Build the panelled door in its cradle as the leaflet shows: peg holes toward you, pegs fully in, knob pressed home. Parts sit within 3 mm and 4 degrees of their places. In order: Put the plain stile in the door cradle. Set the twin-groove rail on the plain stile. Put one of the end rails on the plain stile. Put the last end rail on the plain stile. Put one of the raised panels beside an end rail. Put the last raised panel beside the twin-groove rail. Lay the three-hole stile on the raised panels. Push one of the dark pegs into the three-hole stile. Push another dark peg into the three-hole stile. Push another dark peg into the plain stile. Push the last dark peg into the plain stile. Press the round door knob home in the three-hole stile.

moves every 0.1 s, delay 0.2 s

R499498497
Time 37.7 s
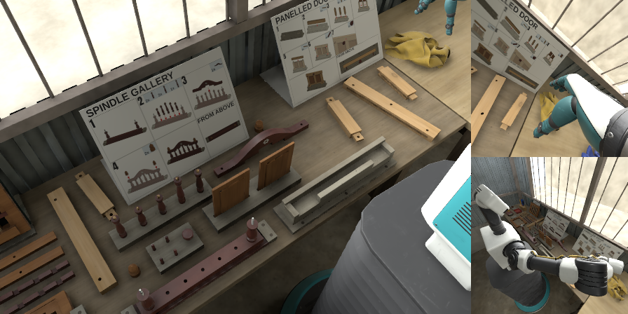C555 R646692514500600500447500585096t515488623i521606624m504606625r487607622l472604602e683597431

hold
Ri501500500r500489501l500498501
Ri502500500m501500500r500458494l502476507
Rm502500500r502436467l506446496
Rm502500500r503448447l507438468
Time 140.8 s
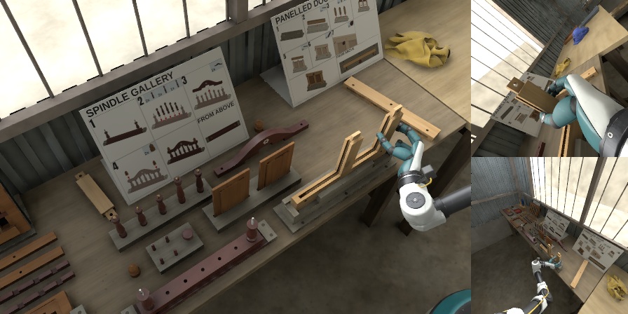C555 R603718430442500581581500558041t515519624i524574626m507575626r490543556l478542550e682697389

Rt500490500i500510500m500510500r500498507l501497505
Rt500498500i500501500l501499506
Rr500500503
Rm500499500r500500502l500500503
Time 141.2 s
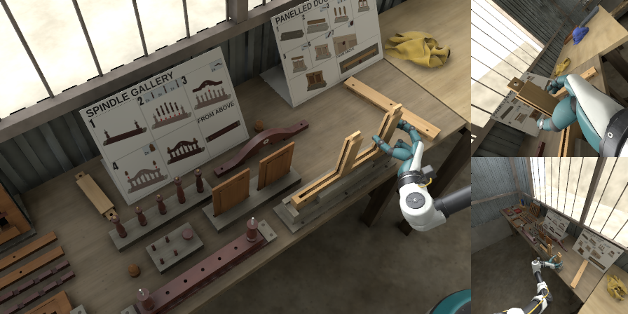C555 R603718430442500581581500558070t515505624i524589625m507589625r490541562l479539556e682697389

Rr500500502
hold
Rl500500501
R501498497r500499501
R506498490
R511497480499500501500
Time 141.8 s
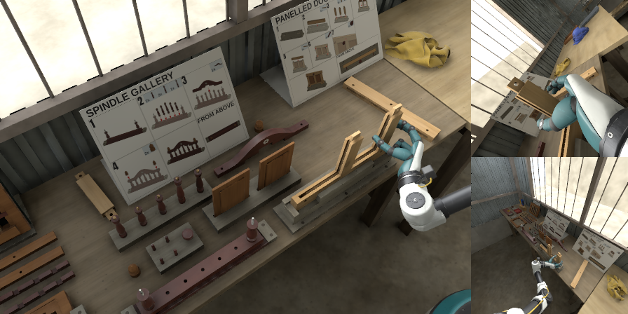C555 R603718430442500581581500558068t515505624i524588625m507588626r490541565l478539559e682697389

R515495468496498504500
R514490460492495507500l501500500
R510484456487490511500
R505478455482487515500
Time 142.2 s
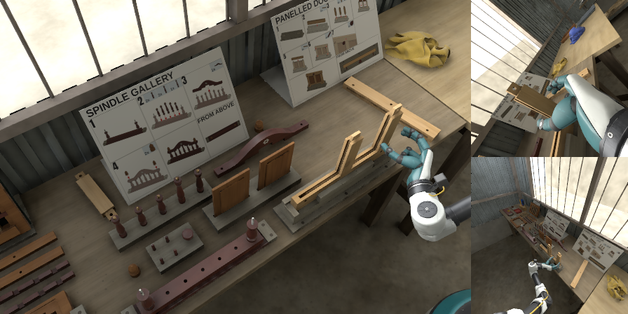C555 R608716418439502579579508560068t515505624i524588625m507588626r490540566l478539559e688700388

R503473457480486516500
R502471460479485516500
R503471466481485514500
R504474471485487511500
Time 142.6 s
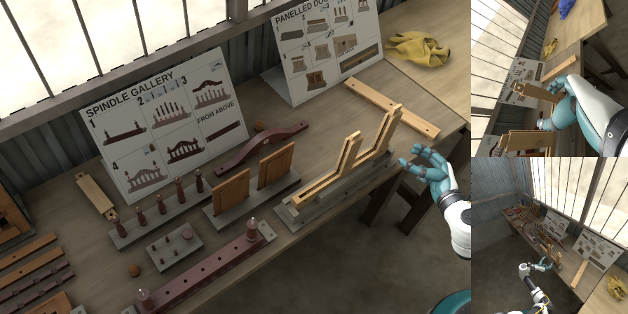C555 R609707400424508565561541567068t515505624i524588625m507588626r490540566l479539559e694701390

R505479477489490508500
R504485484492494505500
R502492492496497502500
R500496497499499501500
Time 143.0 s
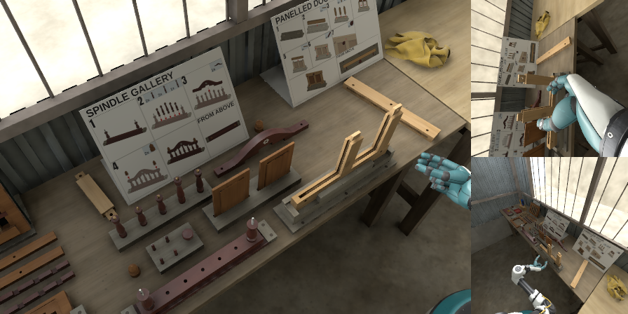C555 R611698391415509551546560566068t515505624i524588625m507588626r490540566l479539559e697701392

hold
hold
hold
B501500500
B503499499
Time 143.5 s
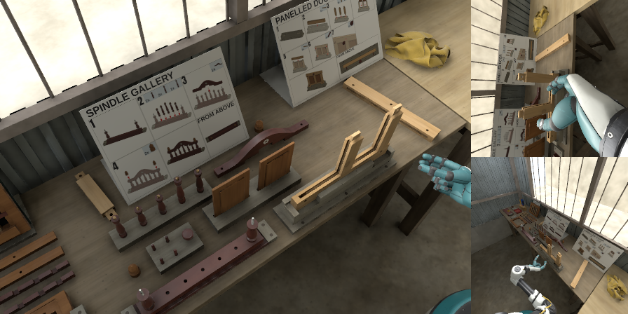C555 R611698390414509550545561566068t515505624i524588625m507588626r490540566l479539559e697700393

B507498499
R499499498 B511498498
B514497497
B517496497
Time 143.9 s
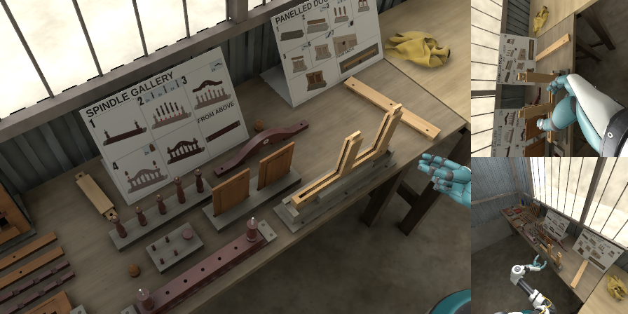C555 R609698390414508551545561566068t515505624i524588625m507588626r490540566l479539559e695700392

B521495496
B524494495
B527493495
B530493495
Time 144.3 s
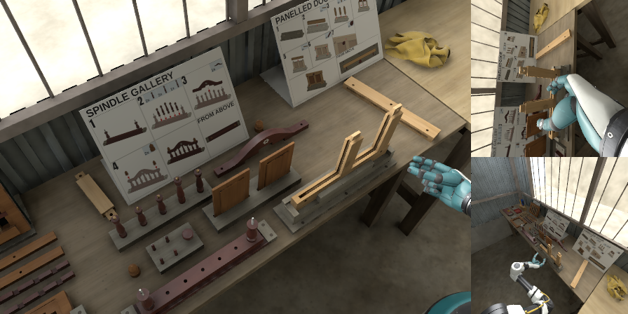C555 R602698388415508552546561565068t515505624i524588625m507588626r490540566l479539559e688701389

B533492494
B536492493
B539491493
B541490492
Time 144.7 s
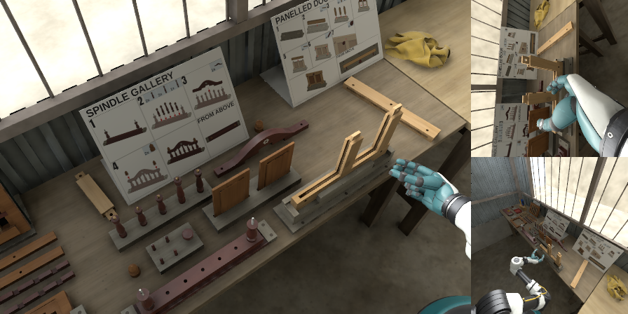C555 R590698386416508553547561564068t515505624i524588625m507588626r490540566l479539559e675701385

B543489492
B545489492
B548488491
B550488490
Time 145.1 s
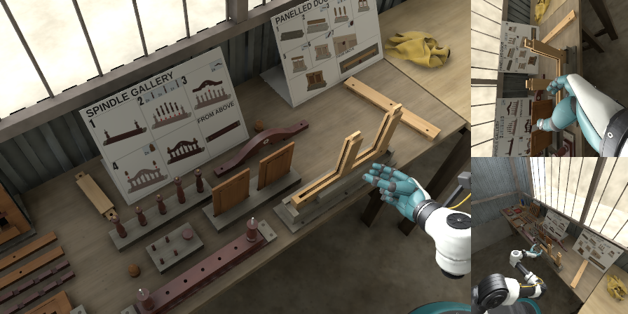C555 R575698383417508555548561563068t515505624i524588625m507588626r490540566l479539559e659700380

B551488490
B553487490
B554487490
B555487490
